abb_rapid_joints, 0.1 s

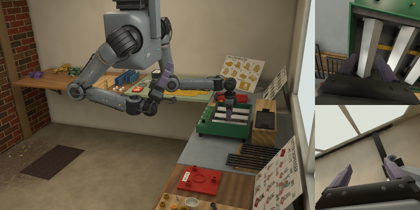R joints -53 -1 -4 136 -12 70 -3, 233 -201 598, 45 2 89, -19 98 7, 94. L joints 4 1 22 88 -22 -91 0, 437 367 152, 2 0 -100, 0 100 0, 66. Torso joints 753. Base. Camera 630 -1357 932, -34 86 -38, 94 35 -5
T_ROB_R: MoveAbsJ [-53.1,-1.2,-4.4,135.9,-11.9,70.0,-3.1], vmax, fine, tool0;
T_ROB_R: g_MoveTo 94.0;
T_ROB_L: MoveAbsJ [3.7,0.5,22.0,88.4,-21.9,-90.9,0.1], vmax, fine, tool0;
T_ROB_L: g_MoveTo 66.2;
Set_torso [752.6];
Set_base [0.0,0.0,0.0];

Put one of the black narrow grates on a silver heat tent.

T_ROB_L: MoveAbsJ [3.8,0.4,22.0,88.7,-21.9,-91.4,0.0], vmax, fine, tool0;
Set_base [0.1,0.0,0.0];
